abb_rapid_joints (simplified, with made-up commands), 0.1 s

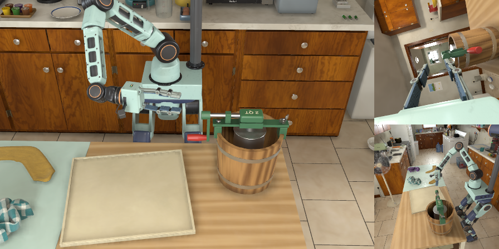R joints 67 43 49 115 59 75 -49, 471 65 322, 20 98 0, 1 0 -100, 50. Torso joints 337. Base. Camera 1650 133 1117, -80 -2 -60, -2 100 0
MoveAbsJ [67.3,43.4,48.5,115.3,58.8,74.7,-49.2], v10, fine, tool0;
g_MoveTo 50.1;
Set_torso [337.1];
Set_base [0.0,0.0,0.0];

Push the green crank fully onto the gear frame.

Stop;
